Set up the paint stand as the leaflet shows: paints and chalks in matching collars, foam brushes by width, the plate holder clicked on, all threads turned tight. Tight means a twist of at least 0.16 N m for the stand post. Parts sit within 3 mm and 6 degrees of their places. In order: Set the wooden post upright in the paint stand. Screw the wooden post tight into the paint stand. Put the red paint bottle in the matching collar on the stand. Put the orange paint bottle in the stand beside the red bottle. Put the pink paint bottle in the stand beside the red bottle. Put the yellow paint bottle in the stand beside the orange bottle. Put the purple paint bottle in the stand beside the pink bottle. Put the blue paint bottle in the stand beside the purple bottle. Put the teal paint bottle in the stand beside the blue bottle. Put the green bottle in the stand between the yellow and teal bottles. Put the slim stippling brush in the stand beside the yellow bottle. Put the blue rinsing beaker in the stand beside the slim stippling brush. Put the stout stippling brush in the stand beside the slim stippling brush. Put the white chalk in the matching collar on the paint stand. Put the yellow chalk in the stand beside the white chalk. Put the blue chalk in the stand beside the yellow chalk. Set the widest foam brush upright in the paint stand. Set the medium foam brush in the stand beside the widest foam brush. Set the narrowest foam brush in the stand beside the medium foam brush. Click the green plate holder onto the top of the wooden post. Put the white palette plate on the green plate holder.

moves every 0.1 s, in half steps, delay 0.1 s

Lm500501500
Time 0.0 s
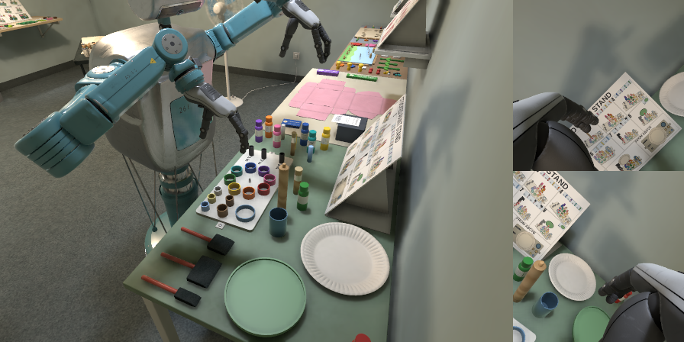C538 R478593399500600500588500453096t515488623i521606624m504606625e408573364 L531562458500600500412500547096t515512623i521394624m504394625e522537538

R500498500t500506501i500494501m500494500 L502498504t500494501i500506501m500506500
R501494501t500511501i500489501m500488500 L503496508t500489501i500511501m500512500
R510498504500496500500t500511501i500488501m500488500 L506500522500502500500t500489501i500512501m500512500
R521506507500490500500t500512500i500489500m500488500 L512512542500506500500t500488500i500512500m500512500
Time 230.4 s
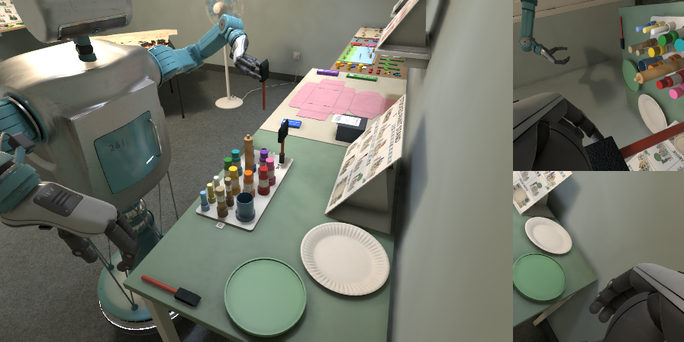C538 R444591316500600500600500491036t515521624i522572625m504572625e353568309 L504584486579550464542500591030t514486624i516426625m506455563e431594563

hold
hold
L501514499
L500530500
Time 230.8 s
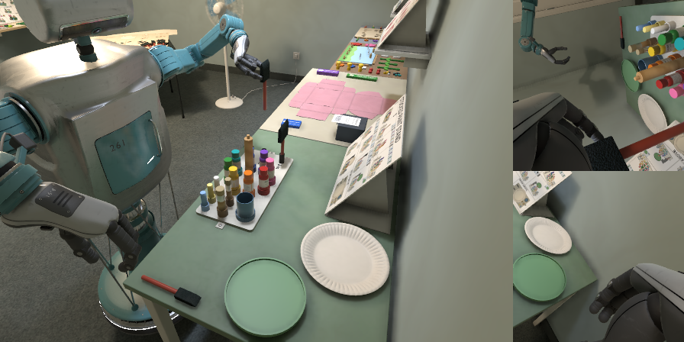C538 R444591316500600500600500491036t515521624i522572625m504572625e353568309 L504584486579550463542500591030t514486624i516426625m506455563e431594563

L500548500
L501562499t503483498i501516497
L501574499
L500580500e470522494
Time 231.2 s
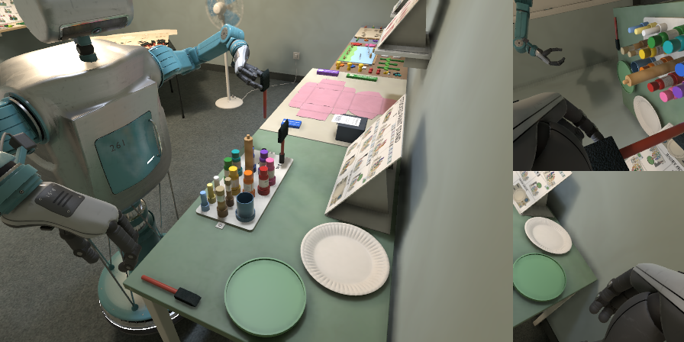C538 R444591316500600500600500491036t515521624i522572625m504572625e353568309 L505595486579549463542500591030t514486624i516426625m506455563e425597562

L500584500e473520494
L500582500e476518493
L500572500501500501500e483516495
L500558500
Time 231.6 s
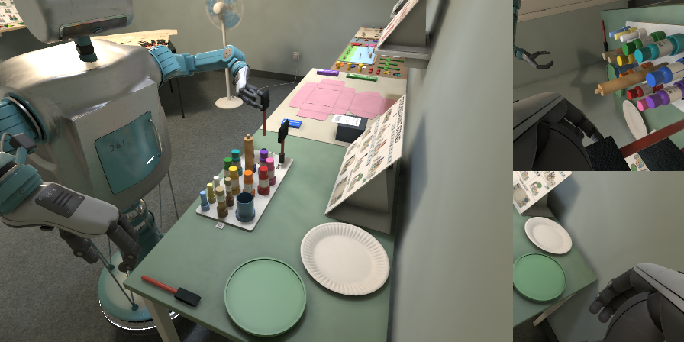C538 R444591316500600500600500491036t515521624i522572625m504572625e353568309 L505613486579549463542500591030t515486624i515426625m506455563e420601561

L500542500
L500526500
L500512500
hold
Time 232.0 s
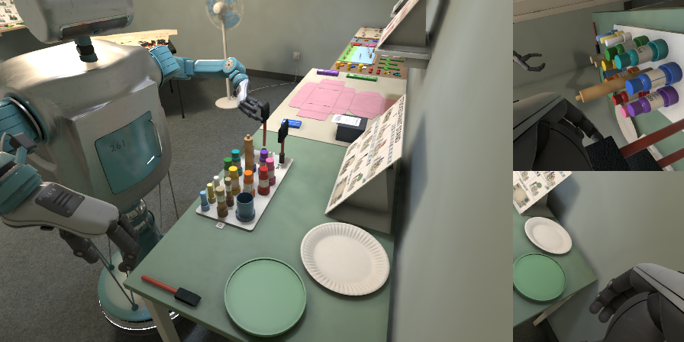C538 R444591316500600500600500491036t515521624i522572625m504572625e353568309 L505621485579550463542500591030t515486624i515426625m506455563e419602561

hold
hold
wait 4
L496508499501500499500
L494520497503502497500
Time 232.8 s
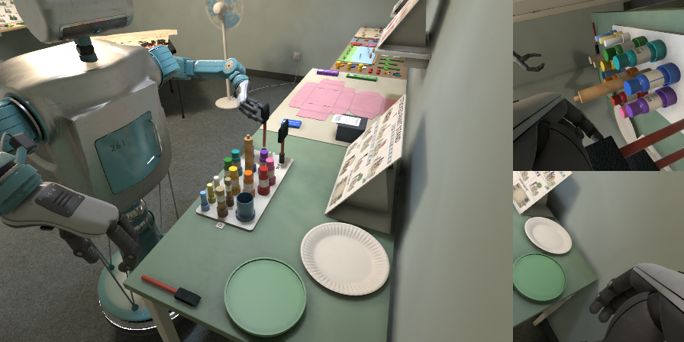C538 R444591316500600500600500491036t515521624i522572625m504572625e353568309 L505621485579550464542500591030t515486624i515426625m506455563e419602561

L496530499
L499538501
L499544501
L500544500
